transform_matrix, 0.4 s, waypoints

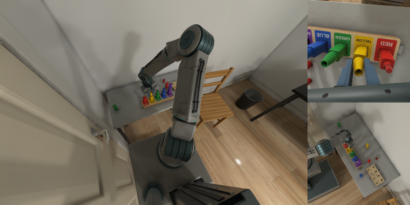R 513 -27 114, 4 -17 -98, -25 95 -17, 21. Base. Head -19 55. Camera -8 127 775, 54 -18 -82, -32 -95 0
matrix: -0.968 -0.246 0.044 0.513 -0.250 0.954 -0.167 -0.027 -0.001 -0.173 -0.985 0.114; gripper: 0.021
base: 0.000 0.000 0.000
head: -0.330 0.966

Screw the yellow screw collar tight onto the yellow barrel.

matrix: -0.968 -0.249 0.024 0.514 -0.251 0.964 -0.086 -0.030 -0.002 -0.089 -0.996 0.113; gripper: 0.017
